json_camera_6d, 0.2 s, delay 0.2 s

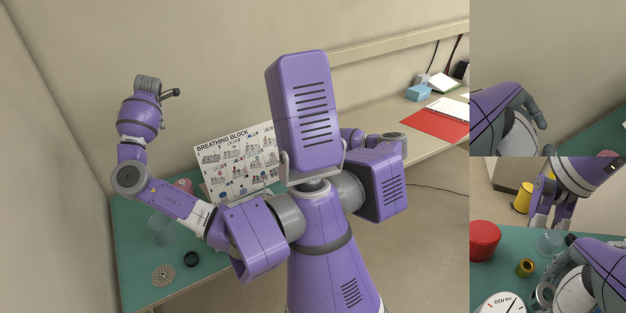R 409 143 1228, 8 79 61, -33 60 -73, 33, tips 15 23 124, 24 71 126, 6 71 125, -10 41 66. L -277 -114 978, 7 79 61, 42 53 -73, 12, tips 17 -28 106, 17 -66 108, 6 -43 74, -10 -41 66. Base. Camera 910, -7 -79 -61
{"right": {"position": [0.409, 0.143, 1.228], "rotation": [0.939, 0.147, -0.310, -0.334, 0.600, -0.727], "gripper": 0.033, "thumb": [0.015, 0.023, 0.124], "index": [0.024, 0.071, 0.126], "middle": [0.006, 0.071, 0.125], "ring": [-0.010, 0.041, 0.066]}, "left": {"position": [-0.277, -0.114, 0.978], "rotation": [0.903, -0.308, 0.299, 0.424, 0.533, -0.732], "gripper": 0.012, "thumb": [0.017, -0.028, 0.106], "index": [0.017, -0.066, 0.108], "middle": [0.006, -0.043, 0.074], "ring": [-0.010, -0.041, 0.066]}, "base": [0.000, 0.000, 0.000]}

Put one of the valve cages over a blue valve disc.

{"right": {"position": [0.409, 0.143, 1.228], "rotation": [0.939, 0.148, -0.310, -0.334, 0.600, -0.727], "gripper": 0.014, "thumb": [0.016, 0.034, 0.122], "index": [0.023, 0.066, 0.125], "middle": [0.006, 0.066, 0.124], "ring": [-0.010, 0.041, 0.062]}, "left": {"position": [-0.277, -0.114, 0.978], "rotation": [0.903, -0.308, 0.299, 0.424, 0.533, -0.732], "gripper": 0.012, "thumb": [0.017, -0.027, 0.106], "index": [0.018, -0.066, 0.108], "middle": [0.006, -0.043, 0.074], "ring": [-0.010, -0.040, 0.065]}, "base": [0.000, 0.000, 0.000]}
